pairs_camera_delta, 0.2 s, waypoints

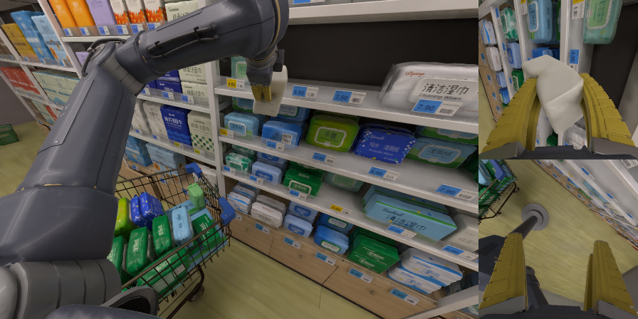R 414 -167 206, 0 80 60, 100 0 0, 110. L 82 -229 487, 24 -2 97, 16 -99 -6, 62. Camera 1500, 0 -80 -60

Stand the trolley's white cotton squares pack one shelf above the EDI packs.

R: position x=+0 y=+0 z=+0 | L: position x=+81 y=-52 z=-34 rotation rx=+10.4 ry=+8.7 rz=+1.6 grip=-2
